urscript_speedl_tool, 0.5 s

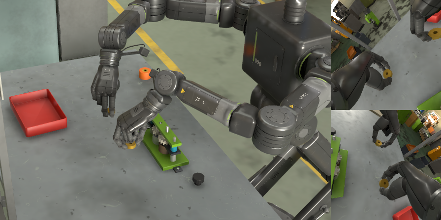R -115 973 1400, 0 100 0, -12 0 -99, 21, tips 15 29 124, 24 65 125, 6 64 125, -10 42 56, -22 42 51. L -45 974 1243, 1 100 -1, 96 -1 28, 21, tips 15 -29 124, 24 -64 125, 6 -65 126, -10 -43 56, -22 -42 51. Base. Camera 1106, 3 57 82, 100 -6 0

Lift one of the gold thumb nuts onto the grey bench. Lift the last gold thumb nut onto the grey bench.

speedl(in_tool([-0.068, 0.040, 0.170, 0.01, 0.01, 0.20]), a=5) # right
rq_move(239) # right
set_thumb([0.000, 0.000, 0.000]) # right
set_index([0.000, 0.000, 0.000]) # right
set_middle([0.000, 0.000, 0.000]) # right
set_ring([0.000, 0.000, 0.000]) # right
set_little([0.000, 0.000, 0.000]) # right
speedl(in_tool([-0.017, -0.071, 0.169, 0.01, 0.00, 0.15]), a=5) # left
rq_move(239) # left
set_thumb([0.000, 0.000, 0.000]) # left
set_index([0.000, 0.000, 0.000]) # left
set_middle([0.000, 0.000, 0.000]) # left
set_ring([0.000, 0.000, 0.000]) # left
set_little([0.000, 0.000, 0.000]) # left
set_base([0.000, 0.000, 0.000])
